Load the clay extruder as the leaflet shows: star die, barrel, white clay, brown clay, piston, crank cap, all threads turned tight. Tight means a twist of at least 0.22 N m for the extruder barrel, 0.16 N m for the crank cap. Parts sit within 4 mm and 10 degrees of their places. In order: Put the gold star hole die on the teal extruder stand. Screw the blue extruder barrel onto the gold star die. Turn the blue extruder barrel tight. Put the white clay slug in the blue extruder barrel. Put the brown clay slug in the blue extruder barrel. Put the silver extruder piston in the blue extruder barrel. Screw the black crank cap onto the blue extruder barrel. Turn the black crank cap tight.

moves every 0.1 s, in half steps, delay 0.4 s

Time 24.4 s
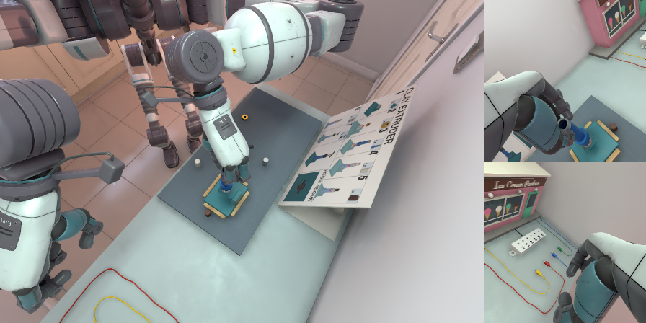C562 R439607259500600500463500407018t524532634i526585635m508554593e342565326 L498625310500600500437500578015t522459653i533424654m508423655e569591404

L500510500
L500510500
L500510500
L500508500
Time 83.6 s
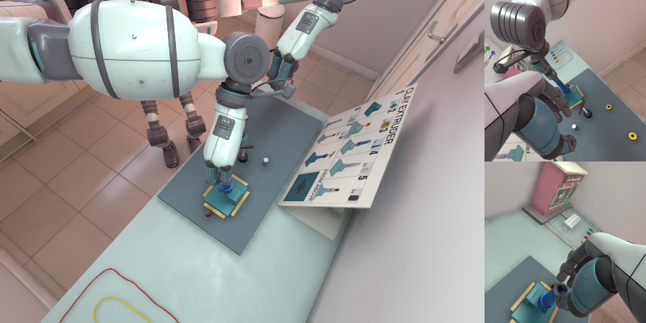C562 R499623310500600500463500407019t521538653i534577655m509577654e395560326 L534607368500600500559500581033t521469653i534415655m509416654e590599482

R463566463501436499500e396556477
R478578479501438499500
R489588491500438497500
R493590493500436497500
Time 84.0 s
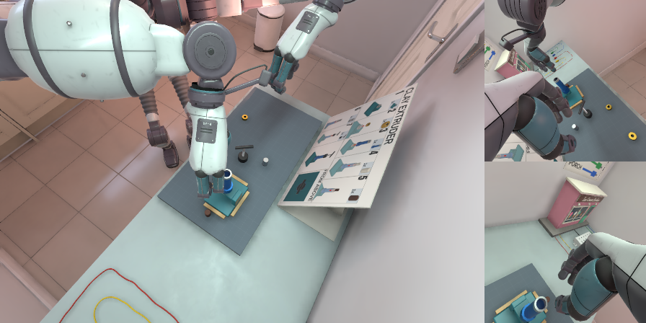C562 R491618302499600500494500400030t521533653i533583655m509584654e378561323 L534606368500600499559500581033t521469653i534415655m509416654e590599482

R493592496501436499500
R496588498501442499500
R499574501500460497500e468552492
R500556500500480497500e485532495
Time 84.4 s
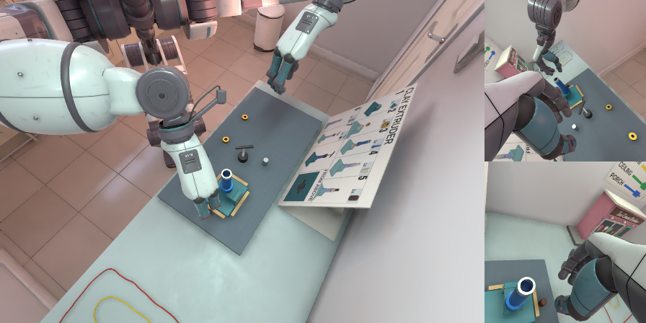C562 R486632296499600500537500407030t521533653i533583655m509584654e361573318 L534606368500600500559500581033t521469653i534415655m509416654e590599482

R500532500
R500514503501498499500
hold
R500500500
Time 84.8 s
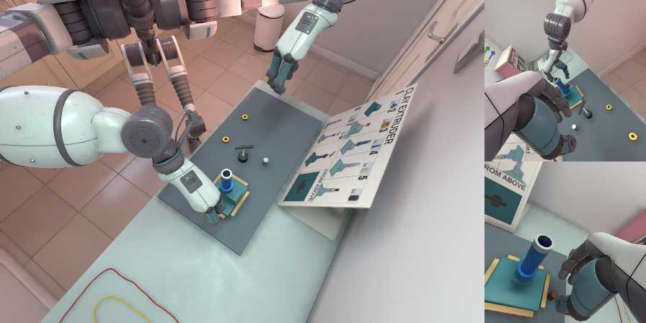C562 R485649295499600499569500428030t521533653i533583655m509584654e352586315 L534606368500600500559500581033t521469653i534415655m509416654e590599482

hold
R500510497t500504500i500496500m500497500
R502524493t500505500i500494500m500495500
R500536492t500505500
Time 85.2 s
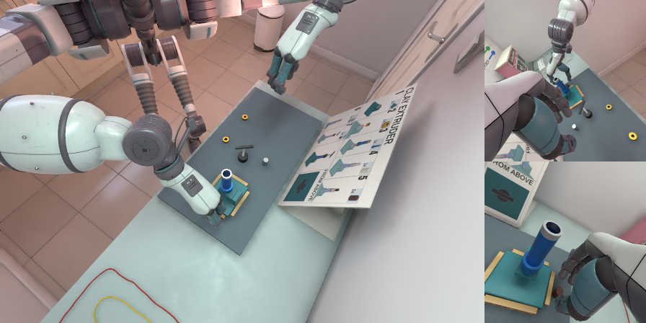C562 R485653296500600499571500430030t521533653i533583655m509584654e351588315 L534606368500600500559500581033t521469653i534415655m509416654e590599482

R500538494t500504500i500494500m500495500
R500528497t500504500i500494500m500495500
Ri500494500m500495500
R500504500501500501500t500504500i500494500m500495500
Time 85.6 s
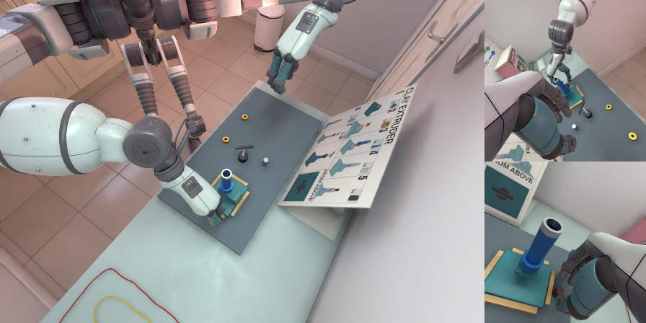C562 R485655295500600500571500430024t521536653i533580655m509581654e351590315 L534606368500600500559500581033t521469653i534415655m509416654e590599482

Rt500504500i500493499m500495500
Rt500499500i500498499m500495500
R499504501500500500500m500495500
Rt501503499i500497499m500500499
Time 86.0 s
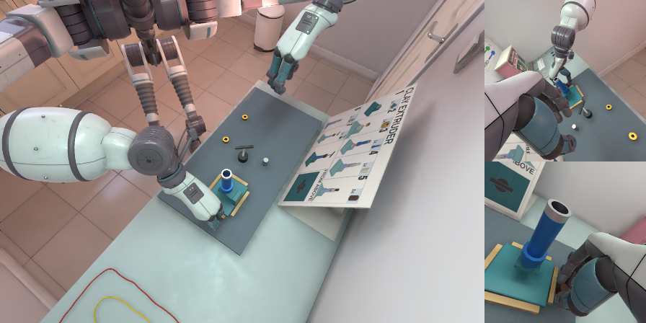C562 R486660294500600500571499430013t521540653i533573655m509575654e351593314 L534606368500600500559500581033t521469653i534415655m509416654e590599482

Rt501508498i499495499m500500499
Rt501511498i499494499m500499499
Rt501511497i499493498m499497498
hold
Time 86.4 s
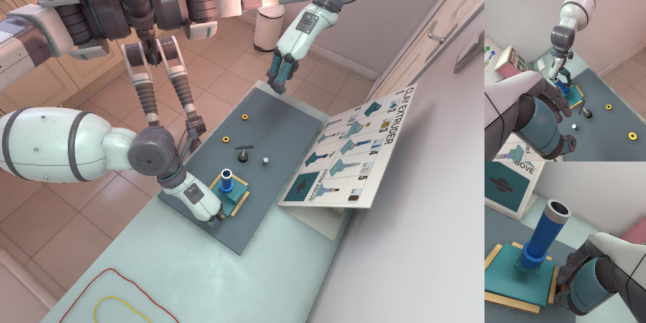C562 R486660294500600500571500430010t521540653i534571655m509570655e351593314 L534607368500600500559500581033t521469653i534415655m509416654e590599482

Rm499496499
hold
R501500501t502508498
R501480501501496501500
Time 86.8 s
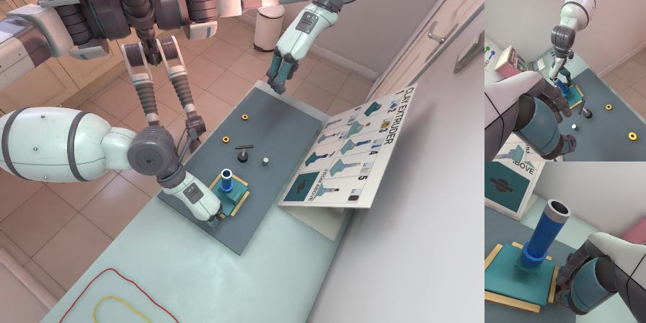C562 R486660294500600500571500430007t521543653i534570655m509570654e351593314 L534606368500600500559500581033t521469653i534415655m509416654e590599482

R500452500500492500500
R500420500500482500500e485462511
R501402501500474500500
R503392503500468500500
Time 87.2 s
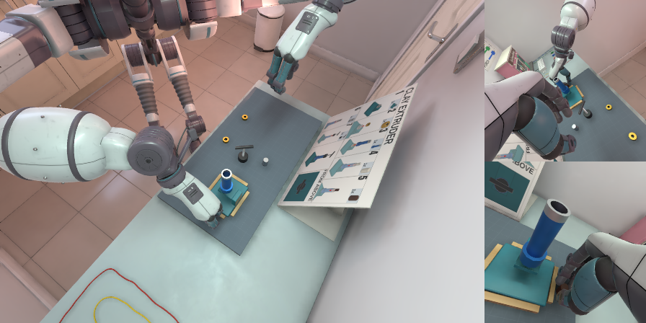C562 R486660294500600500571500430005t520543653i535570655m508569654e351593314 L534606368500600500559500581033t521469653i534415655m509416654e590599482

R506394503500468500500
R508394506500468500500e504470507
R514396512501468501500e511470506
R523404528500466500500e523472504
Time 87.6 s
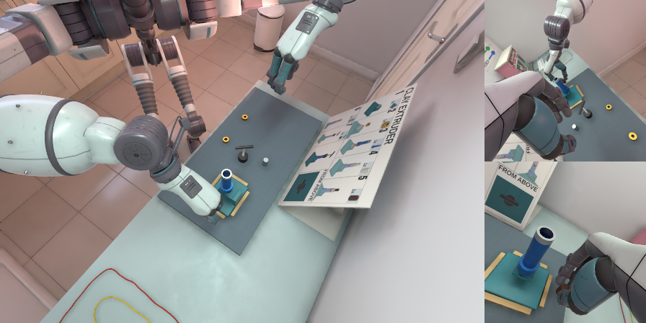C562 R486647294500600500579500439006t520543653i535570655m508569654e349587316 L534606368500600500559500581033t521469653i534415655m509416654e590599482

R538422544500466500500
R552452558500468500500
R557486564501472501500t503509498i498492497
R542520548503482500500
